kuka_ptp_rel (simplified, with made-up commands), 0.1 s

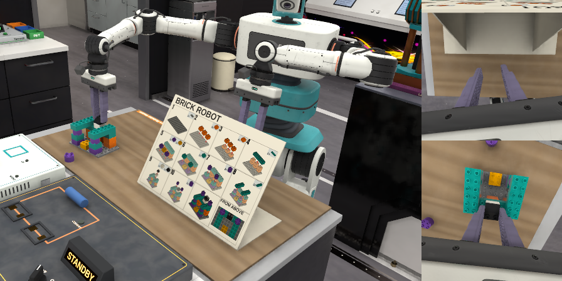R joints 101 67 -108 78 -84 84 16, 484 -489 113, 0 -1 -100, -12 -99 1, 31. L joints 101 28 -91 108 -91 87 75, 450 71 188, 21 -2 -98, -9 -100 0, 41. Torso joints 394. Base. Camera 1528 542 748, -79 -43 -44, -51 86 6

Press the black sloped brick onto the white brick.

R: PTP_REL {A1 0.43, A2 0.26, A3 0.18, A4 0.53, A5 -0.22, A6 0.43, A7 0.31}
R: GRIP(45.5)
L: PTP_REL {A1 0.03, A2 0.16, A3 0.03, A4 0.24, A5 -0.01, A6 -0.01, A7 0.09}
